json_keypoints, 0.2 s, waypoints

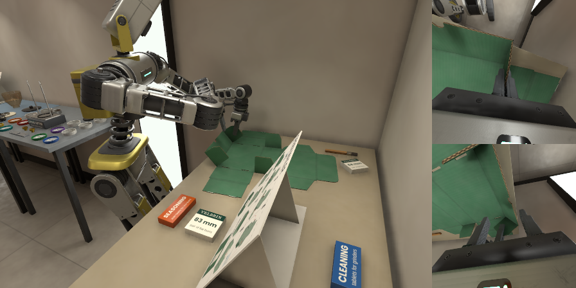R 332 148 133, 20 26 -94, -92 38 -9, 64. L 416 257 61, -18 5 -98, 28 96 0, 2. Base. Camera 420 -877 548, -8 90 -43, 100 7 -4
{"right": {"points": [308.0, 116.4, 245.7, 370.9, 132.1, 136.3, 293.4, 164.0, 128.7]}, "left": {"points": [438.7, 250.4, 179.2, 419.6, 267.3, 61.4, 413.4, 246.1, 61.5]}, "base": [0.0, 0.0, 0.000]}

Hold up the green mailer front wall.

{"right": {"points": [309.6, 131.1, 236.1, 376.5, 149.2, 129.5, 296.8, 173.1, 116.8]}, "left": {"points": [475.9, 239.1, 148.5, 426.2, 263.6, 41.6, 420.7, 244.4, 41.6]}, "base": [-0.2, 0.0, 0.000]}
